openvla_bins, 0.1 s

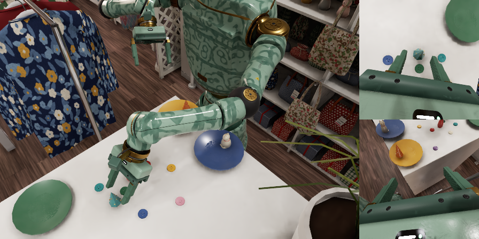R -95 -211 980, 15 99 -3, -93 13 -34, 110. L -167 195 736, -40 84 35, -72 -53 45, 56. Camera 729, -2 -66 -75

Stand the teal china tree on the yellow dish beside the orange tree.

128 128 128 128 128 128 255 126 133 130 128 128 128 131
